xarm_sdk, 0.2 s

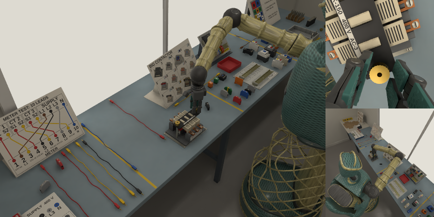R 654 182 136, 0 0 -100, 47 -88 0, 33. Base. Camera 400 1469 1298, 25 -70 -67, -94 -33 0
arm.set_servo_cartesian([653.8, 182.1, 135.9, -179.9, 0.0, 28.4])
arm.set_gripper_position(249)
base.move(0.0, 0.0, 0.0)

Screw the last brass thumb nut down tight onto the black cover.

arm.set_servo_cartesian([653.1, 182.6, 135.9, -179.8, 0.0, 34.4])
arm.set_gripper_position(135)
